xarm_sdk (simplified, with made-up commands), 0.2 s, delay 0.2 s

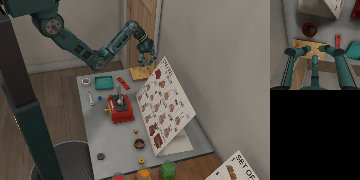R 574 -54 147, 4 -6 -100, -73 68 -7, 26, tips 0 -21 152, 19 11 152, -18 11 152. Base. Camera -202 -985 1025, 45 59 -67, 81 -58 3
arm.set_servo_cartesian([574.1, -54.0, 147.2, -176.0, -0.6, -133.2])
arm.set_gripper_position(150)
arm.move_thumb(0.0, -21.4, 152.3)
arm.move_index(18.5, 10.7, 152.2)
arm.move_middle(-18.4, 10.6, 152.1)
base.move(0.0, 0.0, 0.0)

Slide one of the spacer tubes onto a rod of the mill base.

arm.set_servo_cartesian([574.0, -53.9, 129.2, -176.0, -0.6, -133.2])
arm.move_thumb(0.0, -21.4, 152.4)
arm.move_index(18.9, 10.8, 152.4)
arm.move_middle(-18.6, 11.1, 152.2)
base.move(0.1, 0.0, 0.0)
